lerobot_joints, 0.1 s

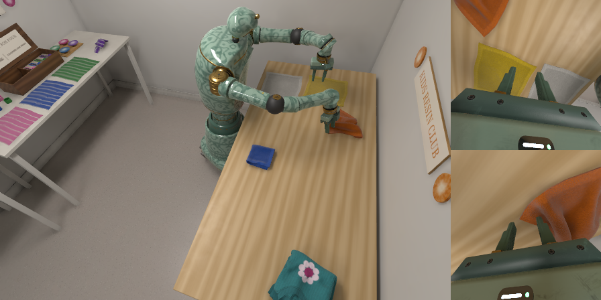R joints 101 17 -96 56 -127 89 41, 702 -162 840, 24 -7 -97, 42 91 4, 43. L joints 103 10 -68 71 137 -141 32, 580 45 994, 1 -1 -100, -99 -12 -1, 41. Torso joints 219. Base. Camera 546 -1183 1894, -27 54 -80, 94 34 -8
{"right_j1.pos": 100.6, "right_j2.pos": 17.0, "right_j3.pos": -95.8, "right_j4.pos": 56.0, "right_j5.pos": -127.1, "right_j6.pos": 89.0, "right_j7.pos": 40.6, "right_grip.pos": 39, "left_j1.pos": 103.2, "left_j2.pos": 9.8, "left_j3.pos": -67.9, "left_j4.pos": 71.4, "left_j5.pos": 136.9, "left_j6.pos": -141.4, "left_j7.pos": 32.1, "left_grip.pos": 38, "t1.pos": 218.7, "forward.pos": 0.0, "left.pos": 0.0, "turn_left.pos": 0.0}

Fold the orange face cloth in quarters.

{"right_j1.pos": 99.4, "right_j2.pos": 16.7, "right_j3.pos": -95.8, "right_j4.pos": 55.3, "right_j5.pos": -127.4, "right_j6.pos": 87.8, "right_j7.pos": 41.1, "right_grip.pos": 39, "left_j1.pos": 104.0, "left_j2.pos": 10.4, "left_j3.pos": -69.8, "left_j4.pos": 72.2, "left_j5.pos": 137.6, "left_j6.pos": -140.4, "left_j7.pos": 25.5, "left_grip.pos": 38, "t1.pos": 219.0, "forward.pos": 0.0, "left.pos": 0.0, "turn_left.pos": 0.0}
